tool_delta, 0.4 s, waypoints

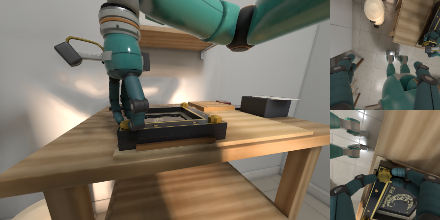R -69 76 199, 1 100 0, -57 1 82, 30, tips 0 -26 129, 12 21 131, -12 21 131. L -278 -144 85, 0 100 0, 93 0 37, 126, tips 0 75 145, 12 -74 147, -12 -74 147. Base. Camera 926, 0 22 97, 100 0 0

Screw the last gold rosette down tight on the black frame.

R501500500499500392501t500501500i500500500m500501500 L500500500 B500500500
